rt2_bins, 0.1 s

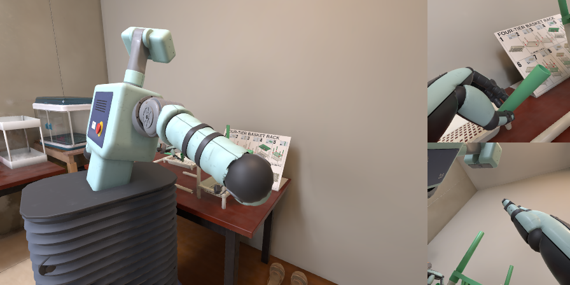R 324 -173 862, 11 97 -21, 17 19 97, 25, tips 47 87 62, 22 120 82, 4 129 86. L 463 286 715, 45 -48 -75, -88 -9 -47, 12, tips 13 -22 104, 20 -46 106, 5 -48 105. Base. Camera -173 -759 1109, 63 74 -24, 76 -64 2

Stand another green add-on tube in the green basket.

0 128 126 127 128 128 128 176 128 128 128 128 128 128 128 128 128 128 126 129 129 128 128 255 128 128 128 128 128 128 128 128 128 133 116 128
